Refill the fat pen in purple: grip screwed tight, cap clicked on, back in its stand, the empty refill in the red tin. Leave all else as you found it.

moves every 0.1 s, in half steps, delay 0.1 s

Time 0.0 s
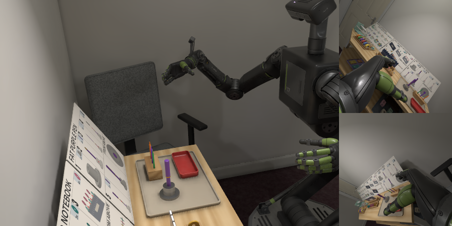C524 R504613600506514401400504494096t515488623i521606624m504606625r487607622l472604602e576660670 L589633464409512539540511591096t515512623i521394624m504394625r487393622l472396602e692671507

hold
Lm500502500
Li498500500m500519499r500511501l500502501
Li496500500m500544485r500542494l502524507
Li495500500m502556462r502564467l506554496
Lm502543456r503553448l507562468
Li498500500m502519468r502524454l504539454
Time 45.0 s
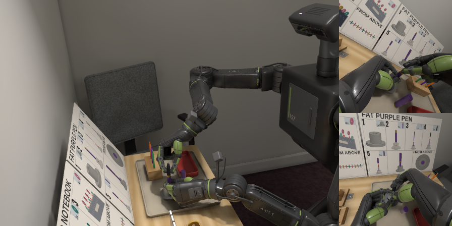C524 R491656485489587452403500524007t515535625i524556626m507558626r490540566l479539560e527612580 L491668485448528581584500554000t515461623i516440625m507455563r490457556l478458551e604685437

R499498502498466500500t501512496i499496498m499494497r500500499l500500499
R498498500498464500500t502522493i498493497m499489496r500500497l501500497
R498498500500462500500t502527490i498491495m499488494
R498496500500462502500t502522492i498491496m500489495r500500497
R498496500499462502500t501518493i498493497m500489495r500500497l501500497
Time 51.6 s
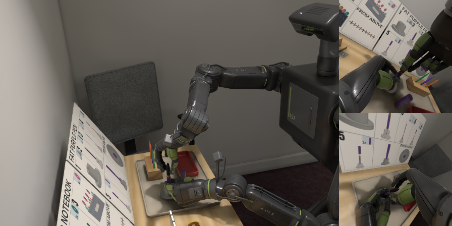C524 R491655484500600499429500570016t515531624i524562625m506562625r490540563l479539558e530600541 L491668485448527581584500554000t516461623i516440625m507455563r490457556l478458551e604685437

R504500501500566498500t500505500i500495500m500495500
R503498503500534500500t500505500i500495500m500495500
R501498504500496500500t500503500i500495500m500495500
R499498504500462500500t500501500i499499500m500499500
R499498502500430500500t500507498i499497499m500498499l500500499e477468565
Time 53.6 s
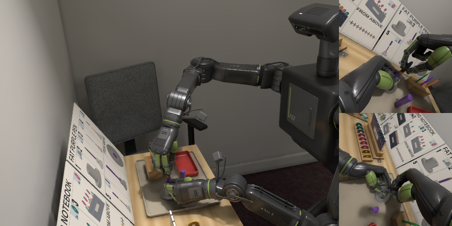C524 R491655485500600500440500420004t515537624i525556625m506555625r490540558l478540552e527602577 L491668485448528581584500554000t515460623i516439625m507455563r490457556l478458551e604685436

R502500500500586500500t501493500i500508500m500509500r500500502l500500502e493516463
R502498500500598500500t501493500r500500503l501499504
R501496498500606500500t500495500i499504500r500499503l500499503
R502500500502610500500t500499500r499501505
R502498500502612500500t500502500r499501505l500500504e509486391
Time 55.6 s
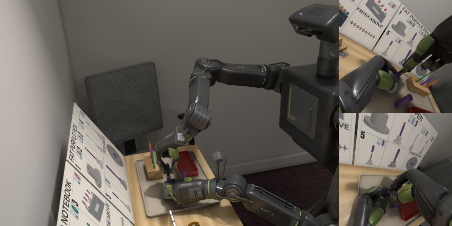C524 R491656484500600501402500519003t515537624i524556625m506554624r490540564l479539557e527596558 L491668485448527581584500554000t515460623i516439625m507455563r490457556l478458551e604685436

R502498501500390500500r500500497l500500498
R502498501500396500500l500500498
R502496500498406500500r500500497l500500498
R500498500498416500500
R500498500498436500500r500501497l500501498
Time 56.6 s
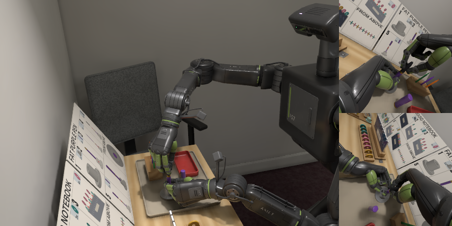C524 R491655485500600500450500414003t515537624i524556625m506554624r490541557l478541552e527604578 L491668485448527581584500554000t515460623i516440625m507455563r490457556l478458551e604685436

Rr500502499
R502498500
hold
R504500499
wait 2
R502498501
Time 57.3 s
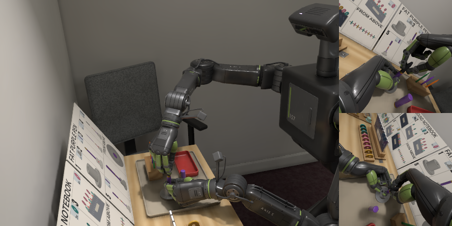C524 R491656484500600500450500414003t515536624i524555625m506554624r490543556l478542551e527604578 L491668485448528581584500554000t515461623i516440625m507455563r490457556l478458551e604685436

hold
R502498501500508500500t500505499i499497499m500499499
R502496500500522500500t500499500i500499500m500499500
R502498500500544500500t500498500i500502500m500502500e500490492
R502498500502568500500t500496500i500504500m500504500e495516479
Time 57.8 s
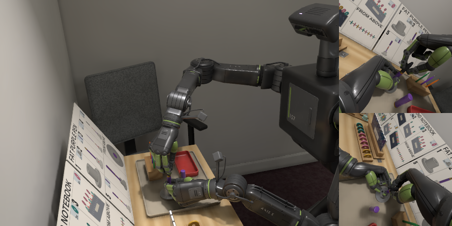C524 R491655485500600500440500420005t514535624i524556626m506554625r490543556l478542551e527602577 L491668485448528581584500554000t515461623i516440625m507455563r490457556l478458551e604685436

R502498500502586500500t501494500i500509500m500510500r500499502l500499501
R501498498500598500500t501494500i500509500m500511500r500497503l501497503
R502496500500606502500t500497500i500505500r500498506l501498505
R502496500500612502500m500502501r500499504
R502498500502612500500t500501500m500500501r500500507l500500506
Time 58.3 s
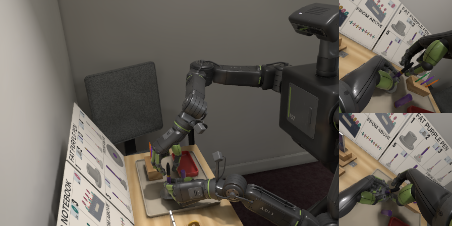C524 R491655485500600499400500494022t515529624i524565625m506566625r490540560l479539555e526602560 L491668486448528581584500554000t515461623i516440625m507455563r490457556l478458551e604685436

R502498500502612500500t501505499i500498499m500499500r500500504l500500504
R502498501502612500500t500505500i500495500m500495500r500500504e523502392
R502498501500608500500
R502496501500602500500m500495500
R502498501500580500500t500503501i500495500m500495500
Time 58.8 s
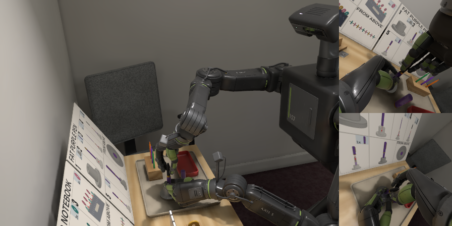C524 R491655484500600499443501582012t515533624i524560625m506561625r491540566l479539559e532604533 L491668485448527581584500554000t515461623i516440625m507455563r490457556l478458551e604685436

R502498501500552500500t500503500i500495500m500495500e528500444
R503498503500514500500t500504500i500495500m500495500
R501496504500480500500t500501500i500494500m500495500
R501498504500444500500i500499500m500494500
R500498502500416502500t500504499i499498499m500499499e473466574
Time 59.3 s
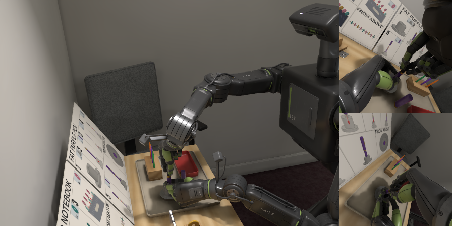C524 R491655484500600500465500594005t515535625i524556626m506555626r491540566l479539559e534603529 L491668485448527581584500554000t515460623i516440625m507455563r490457556l478458551e604685436

R500498502500400500500t501511497i498497498m500498498r500500498l500500499
R502498501500392498500t501516494i498493497m499497497r500500497l501500497
R502498501500390500500t501516494m499495497
R502498501500390500500t501515495i498491497m499494497r499500497
R502496501500390500500r499500497l501500498
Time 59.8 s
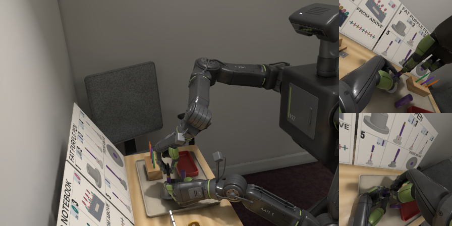C524 R491656484500600500402500519002t515538624i524555626m506554625r491540563l479539557e527595558 L491668485448527581584500554000t515460623i516439625m507455563r490457556l478458551e604685436

R502496501498390500500t501513496l500500498
R502498500498396500500r500500497l500500498
R500498500498406500500l500500498
R500496500498418500500
R500496500498436500500t500514495r500501497l500501498
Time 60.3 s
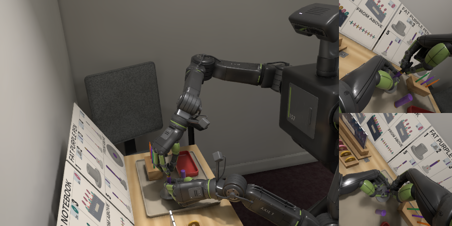C524 R491656485500600500428500431002t515538624i524555626m505554625r490540559l479539554e527600577 L491668485448528581584500554000t515460623i516440625m507455563r490457556l478458551e604685436

R500496500498458500500t500510497i499494498m500496499r500501498
R500498500500492500500t500503499i500498499m500499499r499500500l501500500
R502498500500524500500t500499500i500501500m500501500r500499502l500499501
R504498499502556500500t500497500i500503500m500503500e496510484
R504498499502578500500t500496500i500505500m500505500e493524471
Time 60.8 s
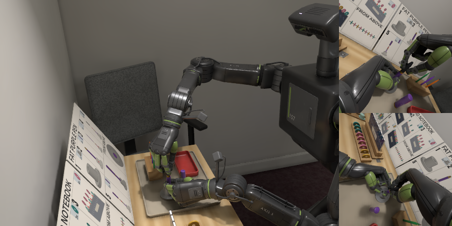C524 R491655485500600500436500424005t515536625i524556626m505555625r490540559l478539553e527603577 L491668485448528581584500554000t515460623i516439625m507455563r490457556l478458551e604685436

R502500500500592500500t500492500i500510500m500510500r500500503l501500502
R502498500500604500500i500507500m501508500r500501503 Lt505464479
R502496500500610500500t500497500r500500504l500501504
R502498500502612501500r500501503l500500503
R500500500502612501500t500503500i500498500m500498501r500500502l500500504
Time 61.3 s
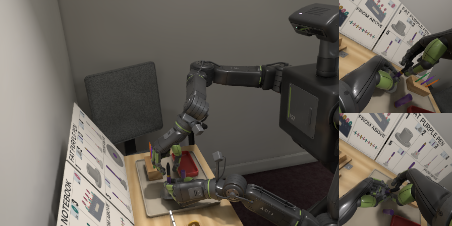C524 R491655484501600499400501505021t515528625i524565626m506564625r490540563l478539556e526602558 L491668486448528581584500554000t515460623i516440625m507455563r490457556l478458551e604685437

R502498500502612500500r500500502l500500502e519502391
R502498501502610500500t500506500i500494500m500495500r500500502e527500391
R502496501502606500500t500506500i500494500m500494500
R502496501500592500500i500494500m500494500r500500501
R505498503500566500500t500505500i500493500m500495500
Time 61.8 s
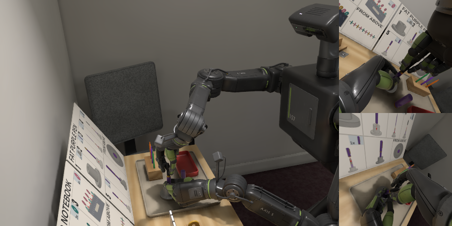C524 R491655484500600500444500583011t515534625i524560626m506560626r490540566l478539559e531603535 L491668485448527581584500554000t515461623i516440625m507455563r490457556l478458551e604685437

R503498503500534502500t500505500i500493500m500494500e518500463
R501498504500498502500t500501499i499498499m500494499
R500498502500462500500t501506498i499496498m500498498l501500500
R500498502500428500500t502512496i498495497m500497497r500500497l501500498
R500498502500406500500t501513496e475456582
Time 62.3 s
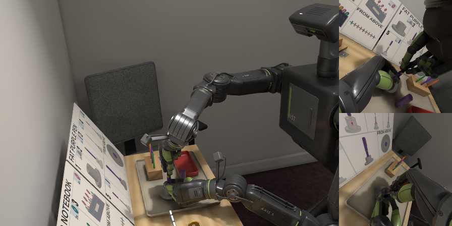C524 R491656484500600500453500589004t515536625i524555626m506554625r490540566l479539559e532601534 L491668485448527581584500554000t515460623i516439625m507455563r490457556l478458551e604685436

R501498504500396500500t501512496i498494498r500500497l501500497
R503498503500392500500t501513496i498493498m500495498r500500497e477484602
R502498501500390500500t501514495i498492497r500500497l501500498
R502498501500390500500i498491497m499494497r500500497l500500498
R502498501500388500500r500500497l500500498
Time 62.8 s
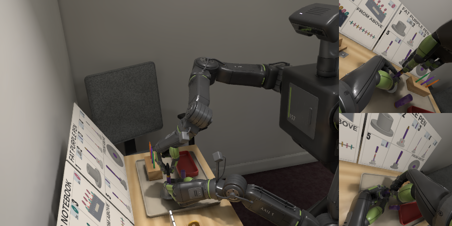C524 R491655484500600500400500509002t515538624i524555626m506554625r490540561l479539555e527596561 L491668485448528581584500554000t515460623i516439625m507455563r490457556l478458551e604685436

R502498501500392500500i498492497l500500498
R502498500498402500500r500501497l500501498
R502498500498410500500
R500498500498424500500
R500496500500446500500r499501499l500501499
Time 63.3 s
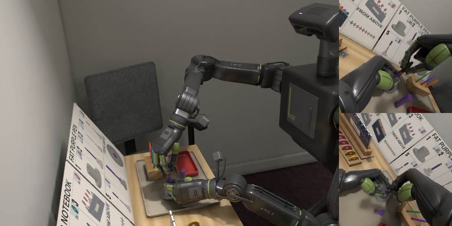C524 R491655485500600500433500426001t515538624i524555626m505554625r490541558l479540552e527602577 L491668485448528581584500554000t515460623i516439625m507455563r490457556l478458551e604685436

R500498500500468500500
R502498500500486500500t501511496i498493497m501496498l500501499
Rt501509497i499494498r500501499
Rm500497499
Rr500501499
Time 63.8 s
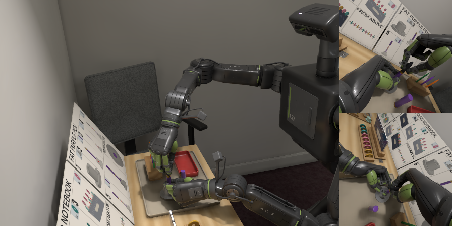C524 R491655485500600500449500414002t516537624i524555626m506554625r490542556l478542551e527603578 L491668485448528581584500554000t515460623i516439625m507455563r490457556l478458551e604685436

R502498500500508500500t500505499i499497499m500498500
R502496500500522500500t499500500i499500500m501500500r500499500
R504496499500544500500t500498500i500503500m500502500e500494492
R504498499500568500500t500496500i500505500m500504500e495516479
R502500500500586500500t501493499i500510499m500509499r500499502l500499501e493516461
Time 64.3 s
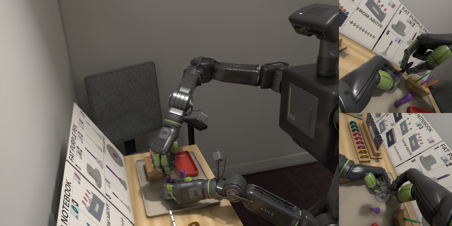C524 R491655485500600500430500428006t515535625i524556626m506556625r490541556l478542551e527604576 L491668485448528581584500554000t515461623i516440625m507455563r490457556l478458551e604685436

R501498498500598500500t501493500m500510500r500499504l501497503
R501498498502606500500t500496500i499505500m500506500r500501505l501498505
R502496500502610500500t500499500r500500506l500499503
R502498501502612500500t500502500r500500506l500500506
R500498502502614501500t500507499i500498500m500498500r500499504l500500504
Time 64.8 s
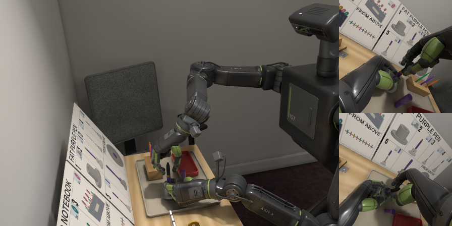C524 R491655484501600499401501515021t515529624i524565626m506565625r490541563l478539556e527602555 L491668485448527581584500554000t515461623i516440625m507455563r490457556l478458551e604685436

R502498501502612501500t500505500i500495500m500496500e523500392
R502498501500608500500t500504500i500494500m500495500r500500501
R502496501500602500500t500503500i500494500m500495500
R504498501502580500500t500503500i500494500m500495500
R504498501500550500500t500504500i500494500m500495500e526502444
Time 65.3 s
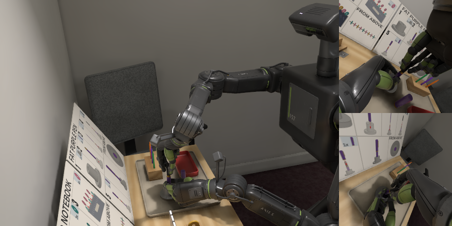C524 R491655484500600500458500591009t515535624i524558626m506559625r490540566l478539559e534605529 L491668485448527581584500554000t515461623i516440625m507455563r490457556l478458551e604685437

R501498504500514500500i500499499m500495500
R501496504500480500500t500499500m500495500
R501498504500444500500t500503499i499496499m500499499
R499498502500416500500t500509497i499493498m500498498r500500498l500500499e475458576
R500498502500400500500t501513496i499491498m500498498r500500497l501500497
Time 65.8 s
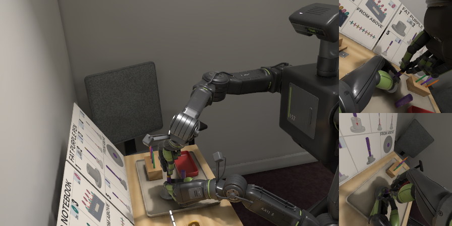C524 R491655484500600500446500584005t515535625i524556626m506554625r490540566l478539559e532599536 L491668485448527581584500554000t515460623i516440625m507455563r490457556l478458551e604685436

R503498503500394500500t501514496m500496498
R502498501498390500500t502514496m500495498r500500497e478494604
R502498501500390500500t502514495i498493497r500500497l501500498
R502498501500390500500m499494497l500500498
R502498501500390500500r500500497l500500498
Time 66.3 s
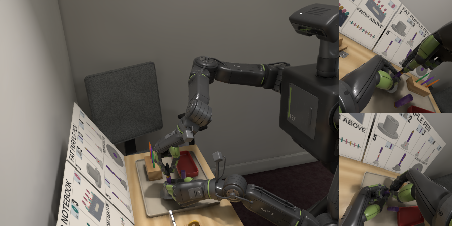C524 R491655484500600501400500499002t515538624i525554625m506555625r490540561l479539556e527596563 L491668485448528581584500554000t515460623i516439625m507455563r490457556l478458551e604685436

R502498500498396500500l500500498
R502498500498406500500r500500497l500501498
R500498500498416500500
R500498500498436500500
R500498500498458500500t501509497i498494498m500496498r500501499l500500499
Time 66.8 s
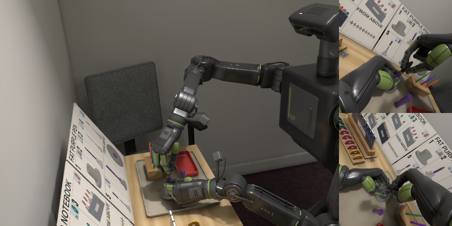C524 R491655484500600500437500422001t515538624i525554625m505555625r491540558l479540553e527602578 L491668485448528581584500554000t515460623i516439625m507455563r490457556l478458551e604685436

R502498500500492500500t500503499i499498499m500499499r500501500
R502498500500526500500t500499500i500501500m500501500r500500501l500500501
R504498499502556500500t500497500i500503500m500504500l500500501e496506484
R504498499502576500500t500496500i500505500m500505500e493522473
R502500500500592500500t501492500i501510500m500509501r500500502l500500502
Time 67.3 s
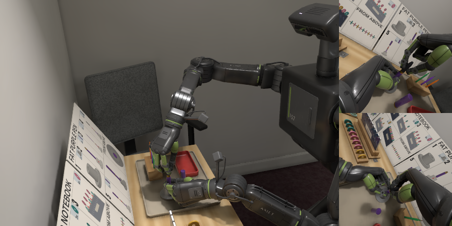C524 R491655484500600500425501434006t515535624i525556625m505557624r491540559l478540553e526604575 L491668485448527581584500554000t515460623i516439625m507455563r490457556l478458551e604685436

R502500500500604500500i500508500r500498503
R501496498502610500500t500496500i499505500m501504501r500500506l501498503
R502496500502612500500l501498503
R502498501502612501500t500505500i499498500m501498500r499501504l501499504e513488392
R500498502502612501500t500510498i499496499m500496498r499501500l500501502
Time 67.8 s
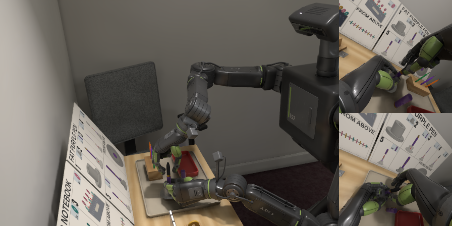C524 R491655484501600499403501525021t515529624i524564625m506564626r491540564l479538557e527602552 L491668485448527581584500554000t515461623i516440625m507455563r490457556l478458551e604685437

R502496500502610501500t500505500i500495500m500494500r500500501l500501502
R502496501502606500500t500503500i500496500r500500501
R502498501500592500500t500501501i500497501m500496501
R505498503500566500500t500502500i500496500m500495500e531502433
R503496503500534500500t500503500i500495500m500494500
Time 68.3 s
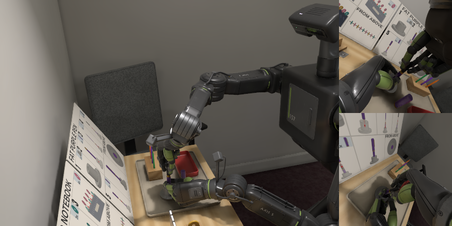C524 R491656484501600500463501593008t515535624i524559626m506558626r490540566l479539559e535604528 L491668485448527581584500554000t515461623i516440625m507455563r490457556l478458551e604685437

R501494504500498502500t500504500i500499500m500494500
R501500504500462500500t500502499i500499499m500499499
R499498502500428500500t501508497i499497498m500498497r500500498l500500499
R500498502500406500500t501513495i499493497m499496496r500500497l500500497e475456582
R502498501500396500500t501510497i499494499m499496498l501500497
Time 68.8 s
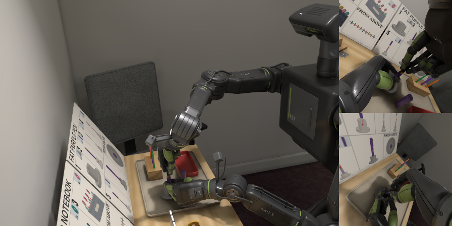C524 R491655484500600500446500584005t515536624i524557625m506555625r490540566l479539559e532601534 L491668485448527581584500554000t515460623i516439625m507455563r490457556l478458551e604685436

R502496501500392500500t501510496i499494498r500500497e477484602
R502498501500390500500t501511496i498494498m500495498r500500497l501501498
R500498502498390500500t501512496l500500498
R502498501498390500500i498494498r500500497l500500498
R502496501500392500500r500500497l500500498
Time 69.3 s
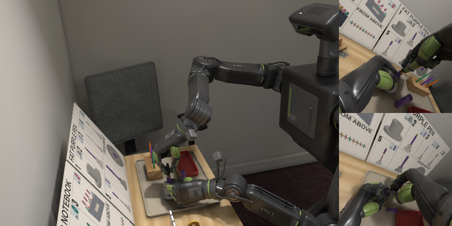C524 R491655484500600500401500488002t515538623i524556625m506554625r490540561l479540555e527597566 L491668485448527581584500554000t516460623i516439625m507455563r490457556l478458551e604685436

R502496500500402500500l500501498
R502498500498410500500
R500498500498424500500t500512496i499493497r500501498l500501498
R500496500498444500500
R502496500498466500500
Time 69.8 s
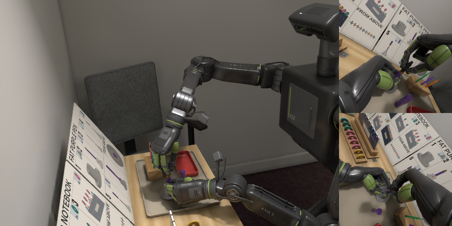C524 R491655484500600500441500419002t516538624i524556625m506554625r490540558l478541552e527603578 L491668485448528581584500554000t516460623i516439625m507455563r490457556l478458551e604685436

Rr500501499l500501499
hold
R502498500
Rr499502499
R502498500500508500500t500506498i499497499m500497499r500501500
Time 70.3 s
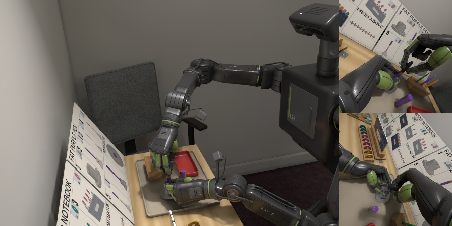C524 R491655484500600499449500414002t515538624i524556625m506554625r490542556l478542551e527604578 L491668485448528581584500554000t516460623i516439625m507455563r490457556l478458551e604685436

R502496500502522500500t500501500i500500501m500500501r500499500
R504496499502544500500t500498500i500502500m500502500r500499500e499492488
R504498499502568500500t500496500i500504500m500504500r500499500e495516479
R502498500500586500500t500493500i500507499m500509499r500499502l500499502
R502498500500598500500t500493500m500510500r500499504l501498503
